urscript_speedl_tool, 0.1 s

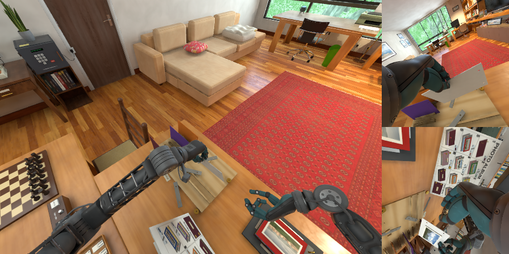R 227 583 162, -65 42 63, -51 36 -78, 22, tips 15 28 124, 24 65 126, 6 65 125, -10 40 66. L 50 557 312, 31 94 13, -61 30 -73, 0, tips 15 -42 124, 25 -53 125, 7 -54 125, -10 -43 56. Base. Camera 817, 0 75 66, 100 0 0

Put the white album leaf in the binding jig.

speedl(in_tool([-0.059, -0.036, 0.089, 0.22, -0.21, 0.21]), a=5) # right
rq_move(197) # right
set_thumb([0.000, 0.000, 0.000]) # right
set_index([0.000, 0.000, 0.000]) # right
set_middle([0.000, 0.000, 0.000]) # right
set_ring([0.000, 0.000, 0.000]) # right
speedl(in_tool([0.027, 0.006, 0.004, 0.02, -0.02, -0.03]), a=5) # left
rq_move(255) # left
set_thumb([0.000, 0.000, 0.000]) # left
set_index([0.000, 0.000, 0.000]) # left
set_middle([0.000, 0.000, 0.000]) # left
set_ring([0.000, 0.000, 0.000]) # left
set_base([0.000, 0.000, 0.00])
